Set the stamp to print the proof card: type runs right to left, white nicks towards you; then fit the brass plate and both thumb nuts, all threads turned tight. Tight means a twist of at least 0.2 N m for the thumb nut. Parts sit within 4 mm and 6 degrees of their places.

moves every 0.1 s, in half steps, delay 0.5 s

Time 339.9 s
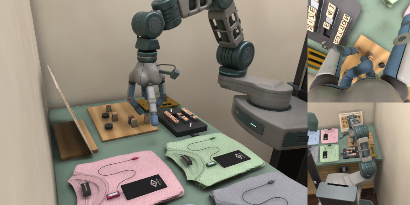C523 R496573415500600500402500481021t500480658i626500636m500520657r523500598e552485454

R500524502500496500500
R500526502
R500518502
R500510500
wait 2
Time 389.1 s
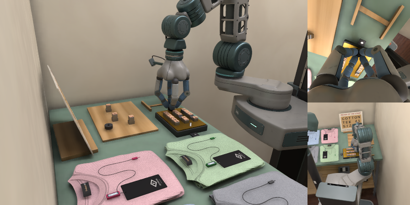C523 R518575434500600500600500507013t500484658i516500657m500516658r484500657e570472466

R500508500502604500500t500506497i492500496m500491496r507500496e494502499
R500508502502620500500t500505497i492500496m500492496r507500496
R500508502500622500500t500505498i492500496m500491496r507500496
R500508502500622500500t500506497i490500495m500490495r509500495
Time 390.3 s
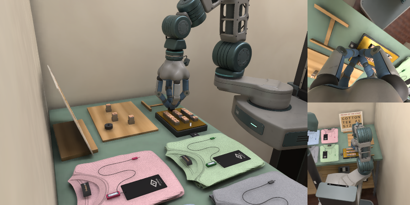C523 R518575434499600500508500400006t500487656i513500656m500513656r488500656e570472465

R500508500500622500500t500512493i480500489m500480488r519500489
R500508500500622500500t500513493i479500488m500479487r520500488
R500508500500622500500t500514492i478500487m500478486r521500487
R500508500500622500500i477500486m500477486r522500486e498502490
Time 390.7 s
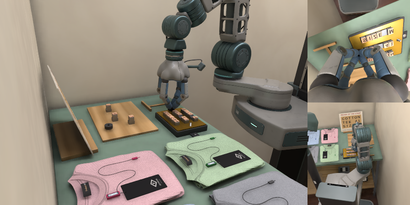C523 R518575434500600500429500430006t500487656i513500656m500513656r488500656e571472464

R500508500500622500500t500515491i476500485m500476484r523500485e498502490
R498508500500622500500t500516490i475500484m500474483r524500484e497500488
R498508500502622500500t500517490i474500483r525500483
R498508500502622500500i473500482m500473481r526500482
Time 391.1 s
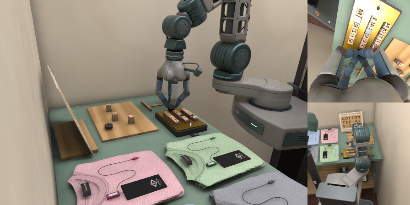C523 R518575434500600500400500509006t500488656i513500656m500513656r488500656e572471462

R498508500500622500500
R498508500500622500500
R500508500500622500500
R500508500502622500500
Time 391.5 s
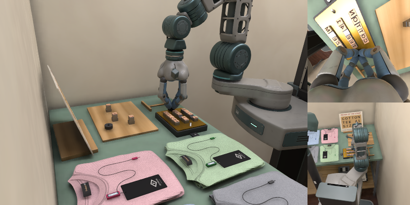C523 R518575434500600500442500581006t500488656i513500656m500513656r488500656e573471460

R500508500502614500500e502502481
R500508502502574500500
R500508502500530500500
hold
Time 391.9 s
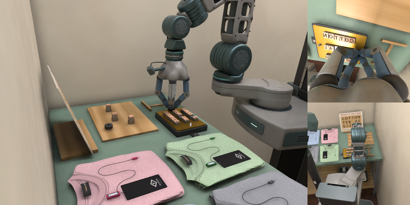C523 R518576434500600500524500597006t500488656i513500656m500513656r488500656e574471456

hold
R500500502i474500483m500473482r526500483
R500492502502494500500t500512493i480500488m500479488r519500488
R500492502500452500500t500504498i492500496m500492496r507500496
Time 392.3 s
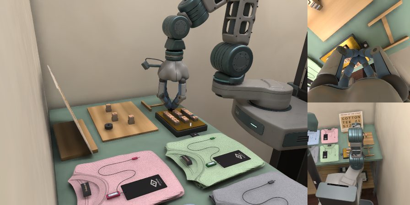C523 R518576433500600500583500556006t500488656i513500656m500513656r488500656e575472453

R500492502500408500500t500497501i502500501m500502501r497500501
R500492502500384500500t500496501i503500501m500503501r496500501
R500496500500378500500t500496502i504500502m500504502r495500502
R500500498500376498500t500498501m500503501r497500501
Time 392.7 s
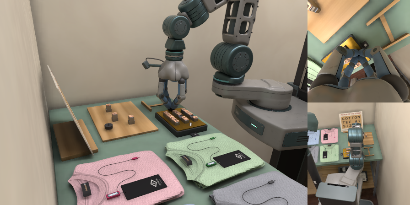C523 R518576433500600500584500554006t500488656i513500656m500513656r488500656e576472453

R500500500500378498500r499500501
R500500500500378498500
R500500500498378500500
R500500500498378500500
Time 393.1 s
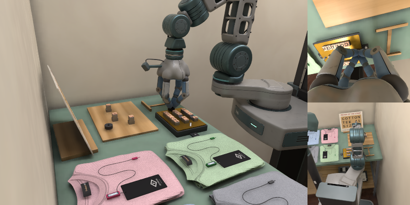C523 R518574434500600501544500590008t500486657i513500656m500513657r487500656e575472456

R500500500500378498500
R500500500500376498500
R500502500500376500500
R500500502500378500500
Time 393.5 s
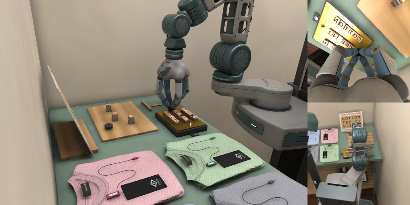C523 R518574434500600501457499590013t500484658i516500658m500516658r484500657e574472459

R500500500500378500500
R500500500500378498500
R500500500500378498500
R500500500500378500500
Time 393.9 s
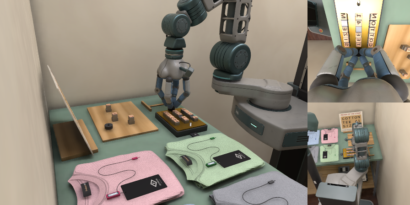C523 R518574433500600500403500523013t500484658i516500658m500516658r484500658e573472462

R500500500500378500500
R500500500500378500500
R500500500500376500500
R500500500500376500500
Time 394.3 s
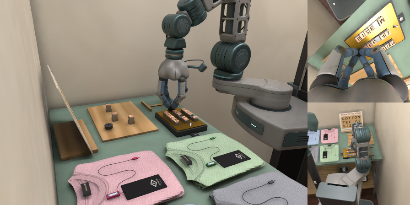C523 R518574434500600500421500439013t500484658i516500658m500516658r484500658e572472463

R500500500500378498500
R500500500500378498500
R500500500500378500500
R500500500500378500500
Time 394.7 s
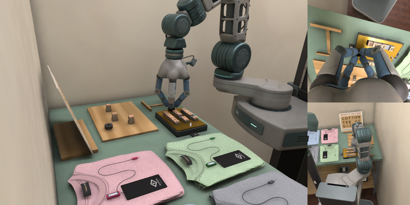C523 R518574434500600500498500400013t500484658i516500658m500516658r484500658e571472465

R500502500498386500500
R500508500498426500500
R500514500500472500500
R500512500
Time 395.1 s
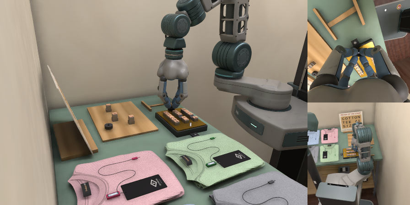C523 R518574434501600500576500436013t500484658i516500658m500516658r484500658e570472466

R500508500
hold
hold
R500508500500518500500t500504498i493500497m500494497r506500497
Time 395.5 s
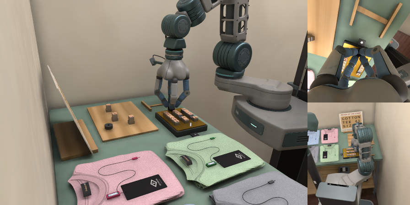C523 R518575434500600500600500505013t500484658i516500658m500516658r484500658e570472466

R500508500500540500500t500505497i492500496m500492496r508500496
R500508500500574500500i492500496
R500508500500604500500t500505498i492500496m500492496r508500496e496502501
R500508500502618500500t500504499i492500497m500493497r507500497
R500508500500622500500t500504498i491500496m500492496r509500496
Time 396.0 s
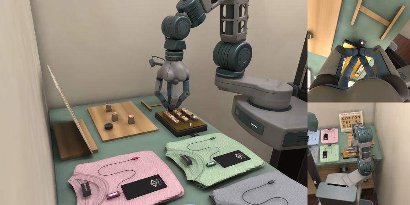C523 R518576434500600500600500507013t500484657i516500658m500516657r484500657e570472466

R500508500500622500500t500505497i490500495m500490495r510500495
R500508500500622500500t500506497i489500494r511500494
R500508500500622500500t500507497i488500494m500488494r512500494
R500508500500622500500i487500493m500487493r513500493
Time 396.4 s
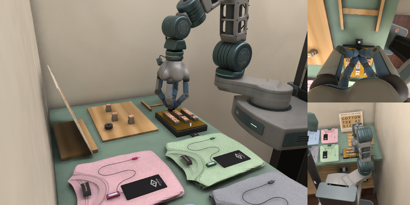C523 R518576434500600500592500460007t500487655i513500656m500513656r487500656e570472466

R500508500500622500500t500508496i486500492m500486492r514500492
R500508500500622498500t500509495i485500491m500485491r515500491
R500508500500622498500t500510495i483500491m500484491r517500491
R500508500500622500500i482500490m500483490r518500490
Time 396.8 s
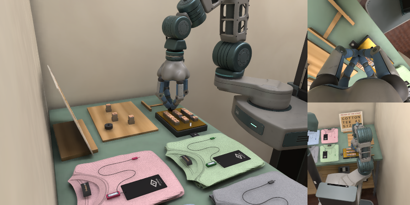C523 R518576434500600500529500404006t500487656i513500656m500513656r487500656e570472465

R500508500502622500500t500511494i481500489m500481489r519500489e497500495
R500508500500622500500t500512493i480500488m500480488r520500488
R500508500500622500500t500513493i479500487m500479487r521500487
R500508500500622500500t500513492i478500486m500478486r522500486
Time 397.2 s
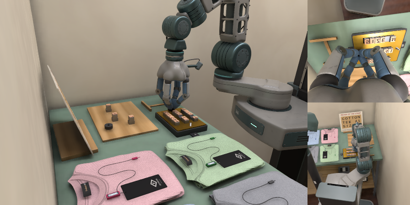C523 R518576434500600500446500416006t500487656i513500656m500513656r487500656e571472464

R500508500500622500500
R500508500500622500500t500515491i476500484m500476484r524500484
R500508500500622500500
R500508500502622500500t500516491i474500483m500474483r526500483
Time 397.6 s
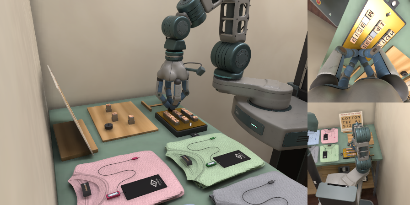C523 R518576434500600500401500487006t500487656i512500656m500513656r487500656e571472463

R500508500502622500500t500517490i473500482m500473482r527500482e499500488
R500508500500622500500t500518489i472500481m500472481r528500481e501500487
R500508500500622500500i471500480m500471480r529500480e502500483
R500508500502622500500t500519488i470500479m500470479r530500479e503500479
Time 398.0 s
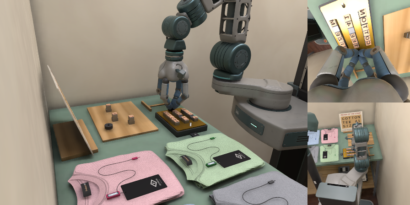C523 R518576434500600500426500567006t500487656i512500656m500513656r487500656e572472460

R500508500502622500500e505500478
R500508500500614502500e505500478
R500508500500574500500
R500508500500530500500
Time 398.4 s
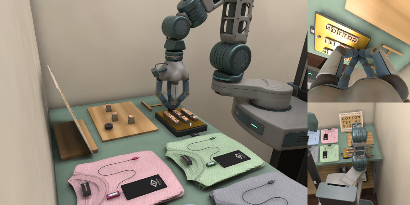C523 R518576434500600500503500600006t500487656i512500656m500513656r487500656e573472458

hold
hold
R500500500
R500492500500494500500t500514492i477500485m500477485r523500485
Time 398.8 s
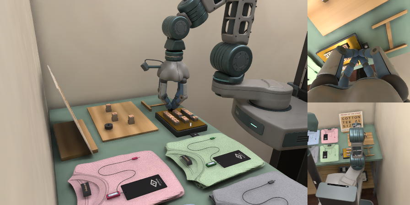C523 R518576434500600500577500564006t500487656i512500656m500513656r487500656e575472454

R500490500500452500500t500505498i491500495m500491495r509500495
R500490500500406500500t500498502i502500501m500502501r498500501
R500492500500382500500t500496502i504500502m500504502r496500502
R500498500500378500500i505500502r495500502
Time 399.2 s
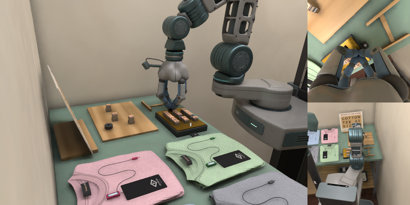C523 R518576434500600500584500554006t500487656i512500656m500512656r487500656e575472453

R500502500500378500500i503500501r497500501
R500500500498378498500
R500500500498378498500
R500500500500378500500
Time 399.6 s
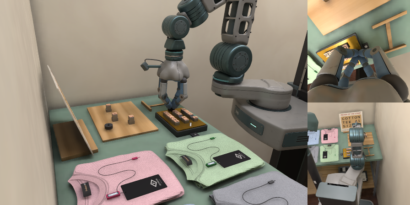C523 R518575434500600500562500579004t500488656i512500656m500511655r488500656e575472455

R500500500500376500500
R500500500500376500500
R500500500500378498500
R500500500500378498500
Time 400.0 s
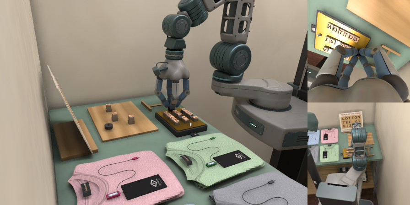C523 R518575434500600500478500597013t500483658i516500658m500516658r484500657e574471458

R500500500500378498500
R500500502500378500500
R500502502500378500500
R500500500500378500500
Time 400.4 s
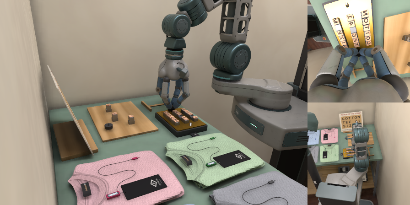C523 R518575434500600500410500543013t500483658i516500658m500516658r484500657e573471461

R500500498500376498500
R500500500500376498500
R500500500500378500500
R500500500498378500500
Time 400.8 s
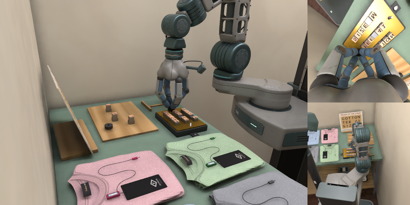C523 R518575434500600500409500458013t500483658i516500658m500516658r484500657e572472463

R502500500500378500500
R500500500500378500500
R500500500500376500500
R500500500500376500500
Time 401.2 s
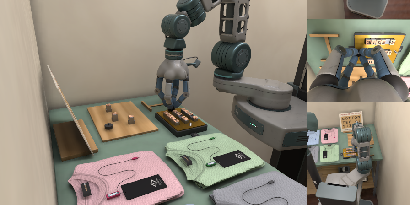C523 R518575434501600500477500403013t500483658i516500658m500516658r484500657e571472464

R500500502500378500500
R500502500500386500500
R500508500500426500500
R500514500
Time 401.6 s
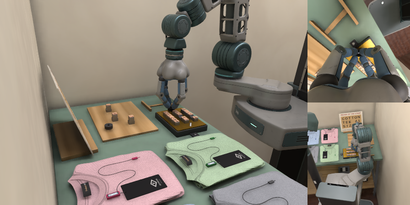C523 R518575434500600500561500420013t500483658i516500658m500516658r484500657e571472465

R500512500
hold
hold
R500508500500518498500t500504498i494500497m500494497r505500498
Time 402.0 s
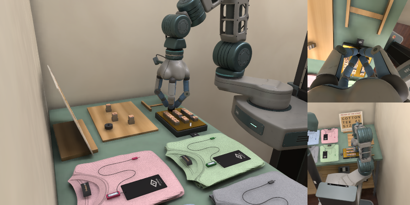C523 R518575434500600500600500496013t500483658i516500658m500516658r484500657e570472466

R500508500500540500500t500505497i492500496m500492496r507500496
R500508500500574500500r507500497
R500508500500604500500t500505498i492500497m500492497r507500497e496502501
R500508500500618500500t500504499i493500497m500492497r506500497e494502499
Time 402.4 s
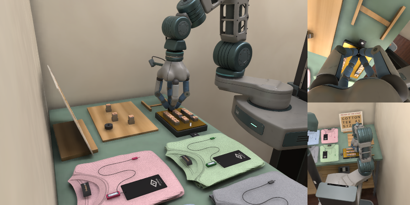C523 R518576434500600500600500508013t500484657i516500657m500516658r484500657e570472466

R500508500502622500500i492500496m500492496r507500496e495502497
R500510500502622500500t500505498i491500495m500491495r509500496e497500495
R500510500500622500500i490500494m500490494r510500495
R500510502500622500500t500506497i489500494m500488494r511500494
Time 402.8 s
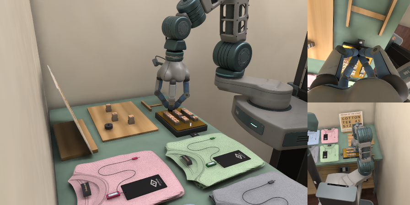C523 R518576434500600500598500481007t500486656i513500655m500513656r487500655e570472466

R500510500500622498500t500507496i488500493m500487493r512500493
R500510500500622498500t500508496i486500493m500486493r513500493
R500510500500622500500i485500492m500485492r514500492
R500510500500622500500t500509495i484500491m500484491r515500491
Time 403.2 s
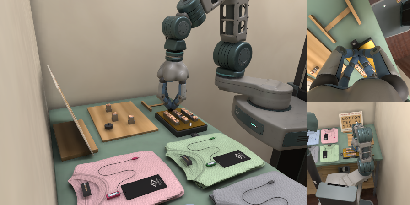C523 R518576434500600501550501414006t500487656i513500656m500512656r487500655e570472466

R500510500500622500500t500510495i483500490m500483490r516500491
R500510500500622500500t500511494i482500489m500482489r518500489
R500510500500622500500i481500489m500481489r519500489
R500510500500622500500t500512493i480500488m500480487r520500488
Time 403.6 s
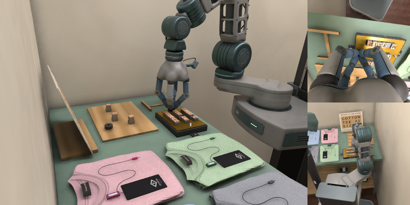C523 R518576434500600500467500406006t500487656i513500656m500512656r488500655e570472465

R500510500500622500500t500513493i479500487m500479487r521500487
R500510500500622500500t500514492i478500486m500477486r522500486
R500510500500622500500i477500485m500476485r523500485e498500490
R500510500500622500500t500515491i476500484m500475484r524500485e498500490
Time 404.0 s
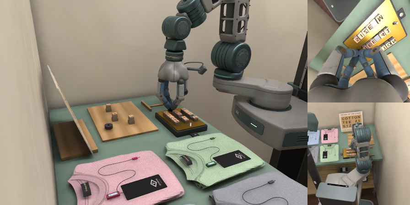C523 R518576434500600500406500465006t500487656i512500656m500512656r488500655e571472463

R500510500500622500500t500516491i475500484m500474483r525500484e499500488
R500510500500622500500t500516490i474500482m500474482r526500483
R500510500500622500500t500517490i473500482m500473481r527500482
R500510500500622500500t500518489i472500481m500472480r528500481
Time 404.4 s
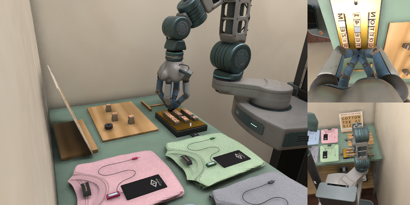C523 R518576434500600500413500548006t500487655i512500656m500512656r488500655e572471461

R500510500502622500500i471500480m500471479r529500480
R500510500502622500500t500519488i470500479m500470478r529500479
R500510500500614500500e502500481
R500510500500574500500e500500490
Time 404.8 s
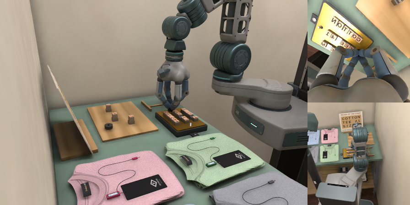C523 R518576434500600500480500598006t500487655i512500656m500512656r488500656e573471459

R500510500502530500500
R500510500502508500500
hold
hold
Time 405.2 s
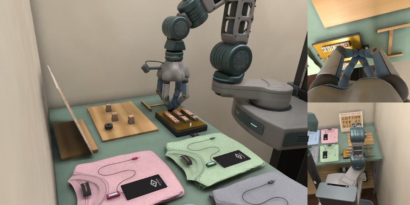C523 R518576434500600500562500578005t500487655i512500656m500512656r488500655e574471455

R500500500
R500494500500494500500t500514492i477500485m500477485r522500486
R500492500500452500500t500504498i492500496m500492496r508500496
R500492500500406500500t500497501i502500501m500503501r498500501
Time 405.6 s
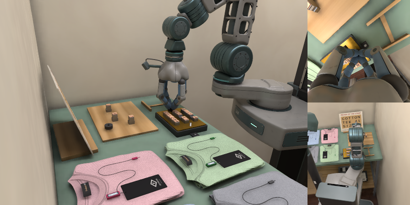C523 R518576434500600500584500554005t500487655i512500656m500512656r488500655e575472453

R500492500500382500500t500496502i504500502m500504502r496500502
R500494500498378500500i505500502m500505502r495500502
R500500500500378498500i503500501m500503501r497500501
R500502500500378498500
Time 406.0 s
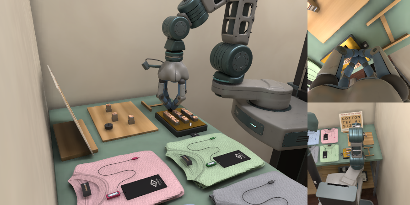C523 R518576434500600500583500556005t500487655i512500656m500512656r488500656e575472454

R500502500500378498500
R500500500498376500500e490500521
R500500500498376500500
R500500502500378500500
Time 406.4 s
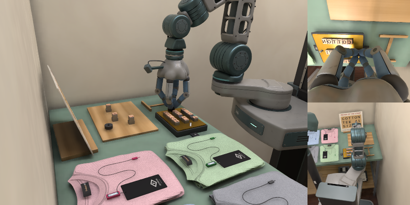C523 R518575434500600500521500598011t500484657i515500657m500515657r485500657e575472457

R500500500500378500500
R500500500500378498500
R500500500500378498500
R500500500500378500500
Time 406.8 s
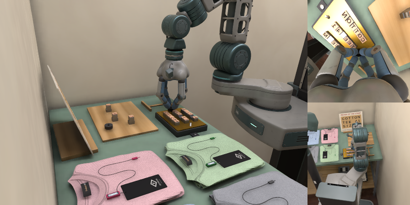C523 R518575433500600500437500578013t500484657i516500657m500516657r484500657e573471461

R500500500500378500500
R500500500500378500500
R500502500500378500500
R500500500500376500500
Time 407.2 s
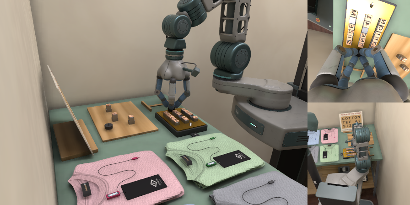C523 R518575434500600500400500500013t500484657i516500657m500516657r484500657e572471463

R500500500500376498500
R500500500500378498500
R500500500500378500500
R500500500500378500500
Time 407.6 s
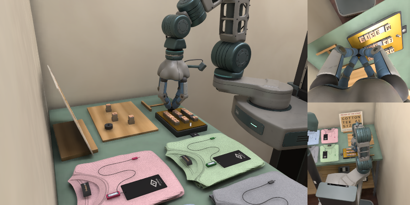C523 R518575434500600500437500422013t500484657i516500657m500516657r484500657e571472464

R500500500500378500500
R500500500500378500500
R500500500500376500500
R500500500500384500500
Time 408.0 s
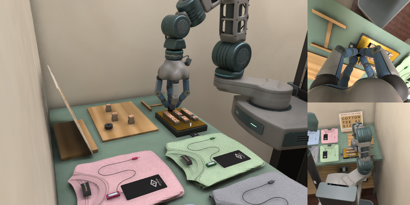C523 R518575434501600500521500402013t500484657i516500657m500516657r484500657e570472465

R500508500500426500500
R500516502
R500514500
hold
